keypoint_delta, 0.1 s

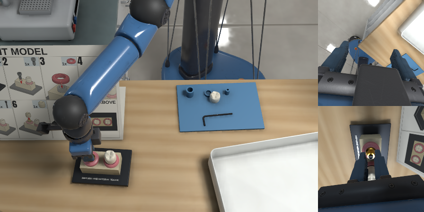R -199 938 404, 0 100 0, -8 0 100, 19. L 600 773 552, 0 100 0, -83 0 -56, 94. Base. Camera 1039, -1 86 51, 100 1 0

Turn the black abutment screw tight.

R500499500501500499499500499 L500500500
